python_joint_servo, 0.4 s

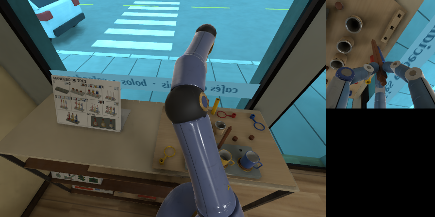R joints -45 41 -68 68 41 83 -15, 614 80 282, 20 1 -98, 98 0 20, 9, tips 0 -12 146, 11 6 147, -12 6 147. Torso joints 572. Base. Camera 20 161 698, 69 9 -72, 12 -99 0
arm.servo_j([-0.777, 0.710, -1.186, 1.179, 0.710, 1.442, -0.262])
arm.gripper.move(0.009)
arm.move_thumb(0.000, -0.012, 0.146)
arm.move_index(0.011, 0.006, 0.147)
arm.move_middle(-0.012, 0.006, 0.147)
torso.move(0.572)
base.move(0.000, 0.000, 0.000)

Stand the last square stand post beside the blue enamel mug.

arm.servo_j([-0.890, 0.523, -1.316, 1.508, 0.590, 1.324, -0.446])
arm.gripper.move(0.000)
arm.move_thumb(0.000, -0.008, 0.144)
arm.move_index(-0.001, 0.001, 0.141)
arm.move_middle(-0.001, 0.004, 0.141)
